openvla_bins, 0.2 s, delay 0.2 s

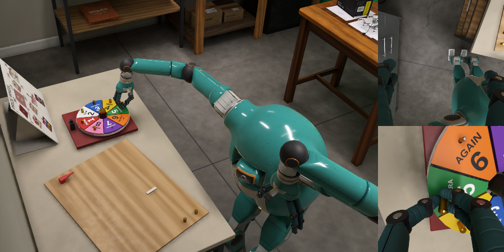R -329 -106 2141, -18 75 63, -85 20 -49, 0, tips 0 -9 145, 12 6 147, -12 9 147. L 262 246 1259, -3 74 67, -61 -54 58, 126, tips 0 75 145, 12 -74 147, -12 -74 147. Base. Camera 1426, 3 -75 -67

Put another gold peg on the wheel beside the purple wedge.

127 121 128 128 128 128 0 128 128 128 128 128 128 128 128 128 128 128 128 128 128 128 255 128 128 128 128 128 128 128 128 128 128 128 128
